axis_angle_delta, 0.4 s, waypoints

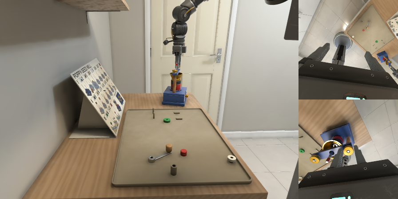R 130 -737 1067, 0 0 -100, -77 -64 0, 35. L 454 -49 1431, 0 0 -100, 0 -100 0, 110. Base. Camera 876 193 1275, -48 -81 -34, -86 51 -1

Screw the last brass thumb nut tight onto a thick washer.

right position: 0.0 0.0 0.0; rotation: 0.00 -0.01 1.00 49.2
left position: 0.0 0.0 0.0
base: -0.1 0.0 0.0
